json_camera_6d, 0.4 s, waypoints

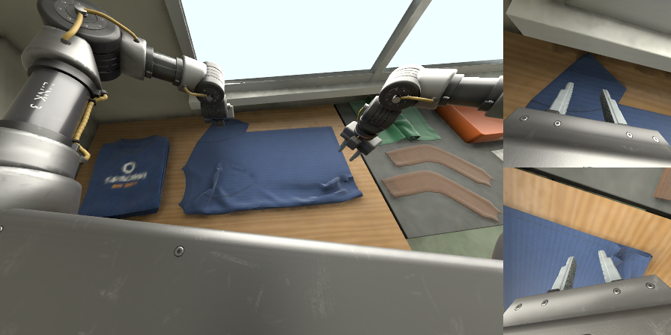R 371 -55 652, 4 47 88, 59 70 -40, 43. L -129 -206 717, -8 -10 99, 99 -11 7, 50. Base. Head 6 60. Camera 613, 0 -50 -87
{"right": {"position": [0.371, -0.055, 0.652], "rotation": [0.808, -0.534, 0.249, 0.588, 0.700, -0.404], "gripper": 0.043}, "left": {"position": [-0.129, -0.206, 0.717], "rotation": [-0.103, -0.989, -0.105, 0.992, -0.110, 0.069], "gripper": 0.050}, "base": [0.000, 0.000, 0.000], "head": [0.100, 1.051]}

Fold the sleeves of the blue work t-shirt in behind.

{"right": {"position": [0.361, -0.093, 0.686], "rotation": [0.581, -0.742, 0.333, 0.812, 0.506, -0.290], "gripper": 0.043}, "left": {"position": [-0.129, -0.214, 0.733], "rotation": [-0.105, -0.989, -0.108, 0.992, -0.112, 0.065], "gripper": 0.050}, "base": [-0.001, 0.000, 0.001], "head": [0.098, 1.051]}
